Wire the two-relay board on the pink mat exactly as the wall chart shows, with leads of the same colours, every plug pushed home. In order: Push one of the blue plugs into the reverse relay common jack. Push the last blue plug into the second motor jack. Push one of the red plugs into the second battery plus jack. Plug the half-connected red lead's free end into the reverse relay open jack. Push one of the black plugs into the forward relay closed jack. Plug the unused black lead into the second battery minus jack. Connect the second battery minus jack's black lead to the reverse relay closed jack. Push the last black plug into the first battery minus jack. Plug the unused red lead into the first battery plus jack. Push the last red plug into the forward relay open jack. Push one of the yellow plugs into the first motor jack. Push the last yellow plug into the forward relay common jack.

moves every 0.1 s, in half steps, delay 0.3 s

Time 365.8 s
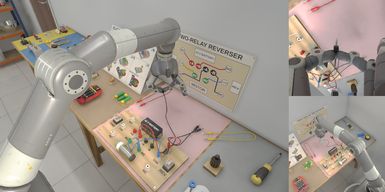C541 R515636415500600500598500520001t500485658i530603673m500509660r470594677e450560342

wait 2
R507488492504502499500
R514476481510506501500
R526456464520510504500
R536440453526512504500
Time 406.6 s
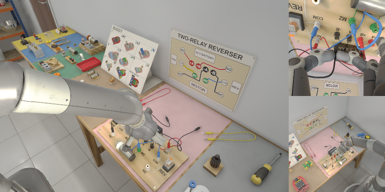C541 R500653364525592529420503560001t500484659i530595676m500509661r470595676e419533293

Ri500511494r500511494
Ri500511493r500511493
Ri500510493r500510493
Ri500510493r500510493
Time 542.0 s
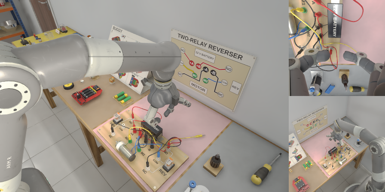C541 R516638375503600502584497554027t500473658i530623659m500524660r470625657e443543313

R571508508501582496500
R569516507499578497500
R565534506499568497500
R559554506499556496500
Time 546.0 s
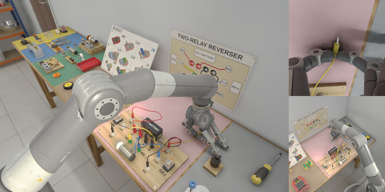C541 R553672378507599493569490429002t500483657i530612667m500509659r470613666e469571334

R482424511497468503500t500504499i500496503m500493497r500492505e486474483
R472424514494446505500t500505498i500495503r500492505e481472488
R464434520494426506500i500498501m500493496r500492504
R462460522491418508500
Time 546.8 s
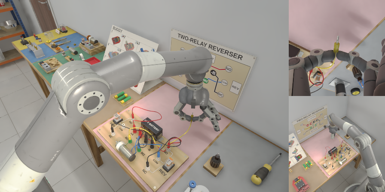C541 R543649384508599491599492494001t500484657i530605672m500509660r470597675e462561329

R469500518490414499500
R467500517490414497500i500497501
R468500515491414495500i500496502
R468500515492414493500i500495502e479472468
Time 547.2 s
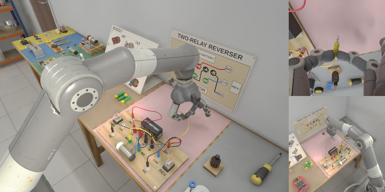C541 R536649388513599490582494557001t500484658i530601674m500509660r470595676e458557328

R468500515494412492500
R469498513496412492500
R469498513497414491500
R469502513499414489500
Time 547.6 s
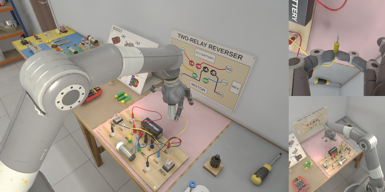C541 R529649391523597497527497596001t500484658i530596676m500508660r470595676e453551321

R469506513499416491500
R469520511500424492500
R470536509502436492500
R472542502503456497500
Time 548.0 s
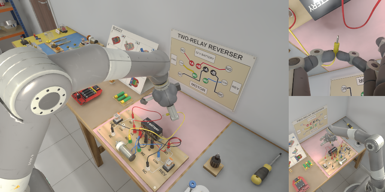C541 R522650395528595512462499592001t500484658i530595676m500508660r470595676e449546313

R477540493503478499500
R484532491500492500500
R490518493500498500500
R495508494
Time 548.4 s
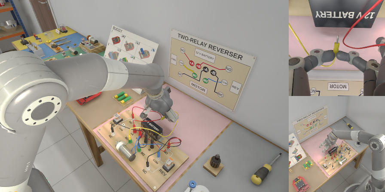C541 R516658395525594523432500574001t500484658i530595676m500508660r470595676e450545308

R499502497
hold
hold
hold
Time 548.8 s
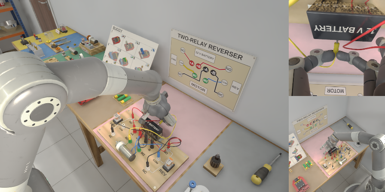C541 R515661394525594523432500573001t500484658i530595676m500508660r470595676e450545308

hold
hold
R500502500
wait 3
R499496497
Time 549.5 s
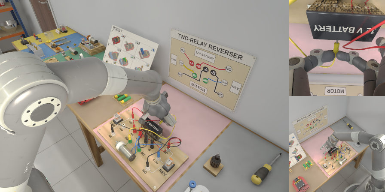C541 R515661394525594523432500573001t500484658i530595676m500508660r470595676e450545308

R497490497
R494482494
R490478491499500502500
R487478488496500505500
R486478485494500506500
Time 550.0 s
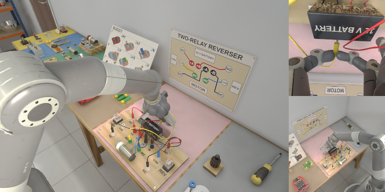C541 R514659394525594523432500573001t500484658i530595676m500509660r470595676e449544307

R484480484491500510500
R482482484490500512500
R484486484490500512500
R485488487491500510500t500505498i500499500
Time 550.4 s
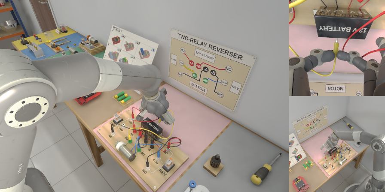C541 R511654390520596519431500573003t500484658i530595676m500510662r470595676e446543305

R488490490491500508500t500504499i500501500m500494497r500501500
R492494493494500506500i500505498m500495497r500505498
R495498496t500504498i500506497m500494497r500506497
Rt500505497i500503498m500493496r500503498
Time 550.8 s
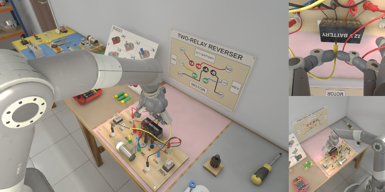C541 R508651388514598513432500573002t500484658i530595676m500509661r470595676e446542305

Ri500499500m500492496r500499500
Ri500497502m500491495r500497502
Rt500507496i500498501m500489494r500498501
R503496503t500511494i500500501m500484490r500501500
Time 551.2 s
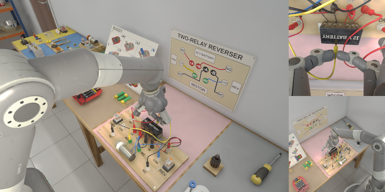C541 R507651387512598512432500573001t500484659i530599674m500509661r470599674e446543305

R506492506t500512493i500499500m500481488r500499500
R513486511t500513492i500498501m500481487
R517478514m500480487r500498501
R513464512i500498501r500498501
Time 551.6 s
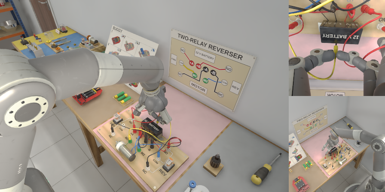C541 R508650388512599512432500573001t500484659i530598675m500509661r470598675e447543306

R508452509t500512493m500482489
R494448506501504498500t500508495i500498501m500487492r500497501
R477454505501510496500t500507496m500489494r500498501
R450468505504520493500
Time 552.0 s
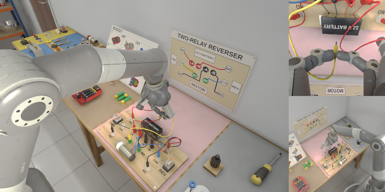C541 R510643391512599512432500573001t500484659i530595676m500509661r470595676e447543307

R425484504505530491500m500488493r500501500
R409494503505534491500t500509495m500487492
R402500505506536489500t500510494i500501500m500485491
R402502505504538489500t500511493m500483489
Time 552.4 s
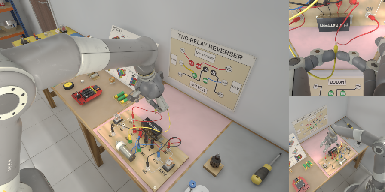C541 R498636392520597512446501584001t500484659i530594677m500509661r470594676e435538305

R405500504504538489500t500512493m500482488
R410504505502534488500t500513492m500480487
R419510504501530490500i500500499
R444528503500522494500
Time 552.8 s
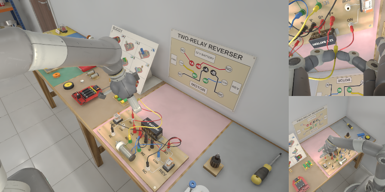C541 R477636393532594508472501596001t500484659i530595677m500509661r470595676e418533304

R470546501501512498500
R489558501500504500500
R496558501500502500500
R499546502t500512493i500499501m500482489r500499500e533508515
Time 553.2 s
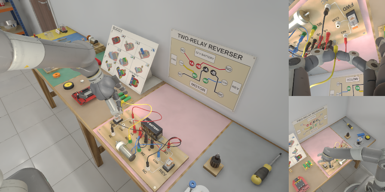C541 R467642393537593504485502599001t500484659i530595676m500509661r470595676e415533306

R500530500t500511494m500484490
R501514498t500510494m500485491
Rt500507496m500489494
hold
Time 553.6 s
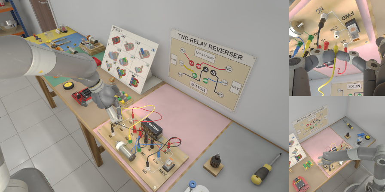C541 R466652393537593503486502599001t500484659i530595676m500509662r470594676e422535310

hold
hold
R500504500
R502510501498500499500
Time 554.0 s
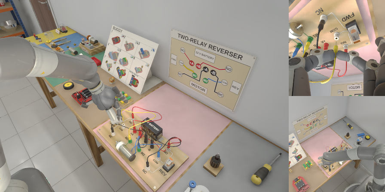C541 R466652393537593504486502599001t500484659i530594677m500509662r470594676e422535310

R501518503
R499522502497500501500
R500520500
R500516500
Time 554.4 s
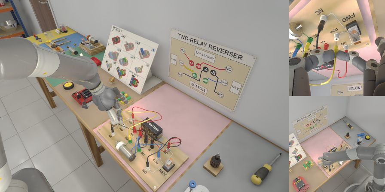C541 R466655394537593502486503599001t500484659i530594677m500509662r470594676e424536311

R500514500
R501510498t500509495i500501500m500487492r500501500
R501506498t500510494m500485491
Rt500511494m500484490
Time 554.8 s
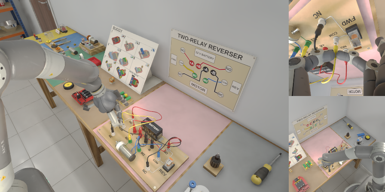C541 R466658394537593502486504599001t500484659i530594677m500509662r470594676e426537313

Rt500512493m500482489
Rt500513492m500480487
Ri500500499
Rt500509493i500508496m500486490r500508496
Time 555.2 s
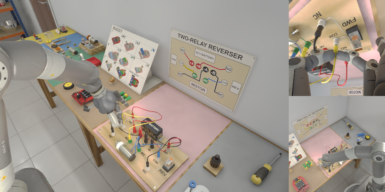C541 R466659393537593502486504599001t500484659i530595677m500509662r470595676e426537313

Rt500502497i500520488m500499496r500519489
Rt500497498i500524485m500508498r500522486
Rt500496499i500519486m500509499r500516489
Rt500495500i500512490m500508501r500512491
Rr500508494
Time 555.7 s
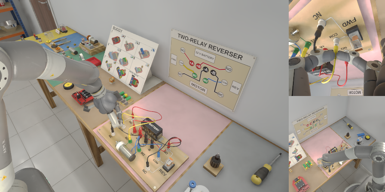C541 R466659393537593502486504599003t500484658i530612667m500510659r470611667e427537313

Rm500501500r500506496
Rt500498501
Rt500499501
R500498500
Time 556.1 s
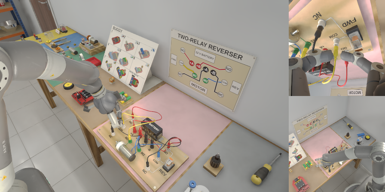C541 R466659393537593502486504599015t500480657i530624657m500518660r470625657e427537313

R502498501499500502500
R502496501500500506500
R504496499499500516500t500501500
R507494498497502529500t500502500
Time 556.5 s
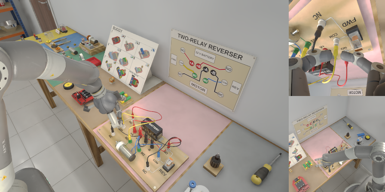C541 R466658393536593502486504599015t500479658i530624657m500518660r470624658e427537313

R511492497498502539500
R511492499499500542500
R509492499500500534500
R506496500499500523500
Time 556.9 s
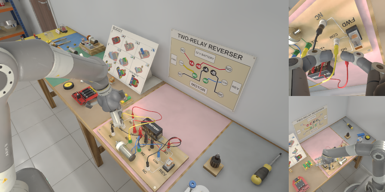C541 R467657393518598500486502599014t500480658i530624657m500518660r470624658e432538312

hold
hold
hold
Rt500505500m500495500
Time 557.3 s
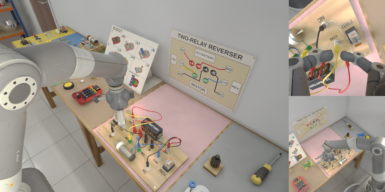C541 R468656393500600500485500599014t500480658i530624657m500518660r470624658e439540311

R498500499
Rm500495500
R498500499t500504500m500495500
Rt500504500m500495500
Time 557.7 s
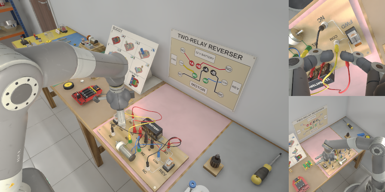C541 R468656393500600500486500599007t500483658i530624657m500514660r470624658e439540311

Rt500504500m500495500
R500504500t500504499m500495500
R500508500t500505500m500495500
R500514500t500503498i500499501m500494497r500500499
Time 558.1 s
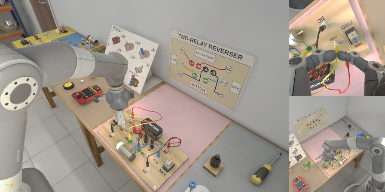C541 R468656393500600500486500599000t500487659i530624657m500510660r470624658e439540311

R501520498i500498502r500499501
R501526498t500503498i500497503r500499501
R500526500i500497503
Ri500496504
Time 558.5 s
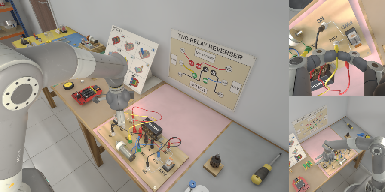C541 R468658393501600500486500599000t500488658i530623658m500509659r470621660e440541311

R500516500499500502500r500499500
R500510500
R500504500i500501499r500499500
Rr500498502
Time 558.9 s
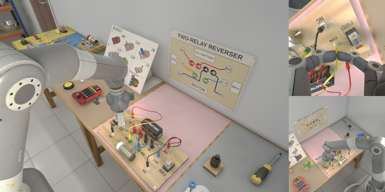C541 R468659393500600500486500599000t500488656i530620661m500509658r470621660e441541311

hold
Ri500499500
R500506500i500498501
Ri500498502
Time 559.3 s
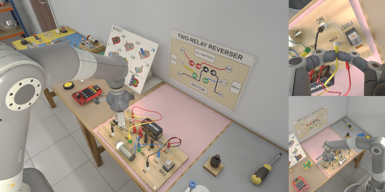C541 R468658393500600500486500599000t500488657i530621661m500509659r470619662e440541311

R500502500i500499501
R500498500i500498502r500499500
R500496500i500499501r500499501
R500494500i500498501r500498502
R500494500i500499501m500495498r500495503
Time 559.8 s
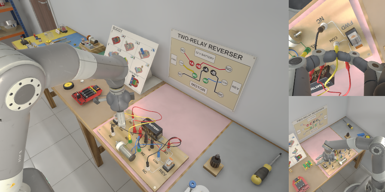C541 R468658393500600500486500599000t500488658i530618662m500509659r470618663e440541311

Rt500503498i500497502r500497502
Ri500495504r500498502
Ri500496503r500494504
Ri500497502r500495503
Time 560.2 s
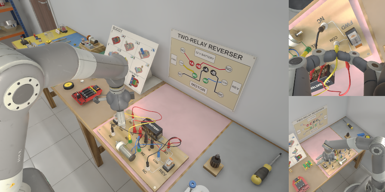C541 R468657393500600500486500599000t500487659i530617664m500509661r470614666e440541311

Ri500499500r500498501
Ri500499501r500497501
R500496500i500497502r500496502
hold
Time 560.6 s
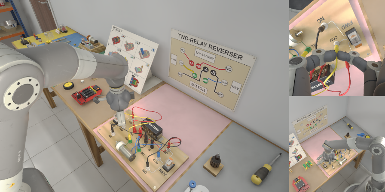C541 R468657393500600500486500599000t500487659i530612667m500509661r470609669e440541311

Ri500500499
Ri500499500
Ri500497501
Rt500499501i500499501m500500501r500502499
Rt500480512i500507496m500522513r500509495
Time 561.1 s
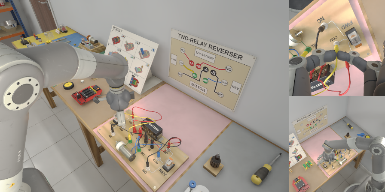C541 R468657393500600500486500599000t500487659i530609669m500509661r470606670e440541311

Rt500456517i500513491m500547517r500514490
Rt500448513i500514489m500554512r500515488
Rt500459505m500540504r500511491
Rm500525500
Rt500489499m500509500
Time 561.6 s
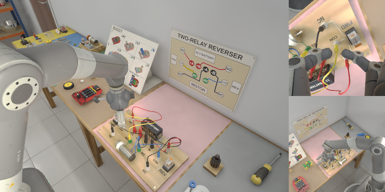C541 R468657393500600500486500599054t500461673i530617664m500539676r470616664e440540311

Rt500495499i500501499m500502500
Rt500496500
Rm500499500
Rt500497500
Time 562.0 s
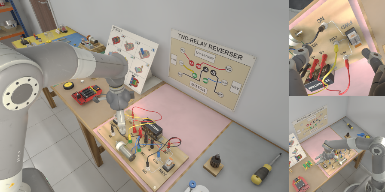C541 R468657393500600500486500599119t500429676i530624658m500572678r470625657e440541311

hold
hold
R500498500
R500496500
R500490500
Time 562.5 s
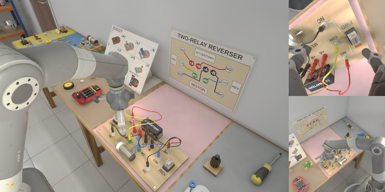C541 R468657393500600500486500599121t500426676i530624657m500571678r470625657e440541311

R501476498
R501456498t500500499
R500438500t500501500
R500426500
